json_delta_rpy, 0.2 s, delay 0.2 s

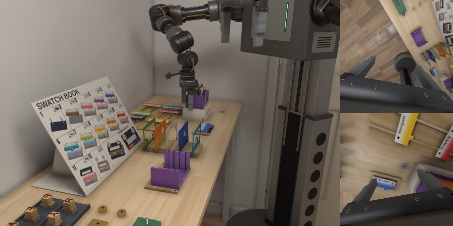R 357 -248 105, 0 0 -100, -25 -97 0, 110. L 551 349 440, 0 0 -100, 0 -100 0, 110. Base. Camera 1027 947 494, -42 -86 -30, -90 44 0

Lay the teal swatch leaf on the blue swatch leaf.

{"right": {"position": {"x": 6.7, "y": -32.7, "z": 0.4}, "rotation": {"roll": 0.1, "pitch": 0.0, "yaw": 7.8}}}
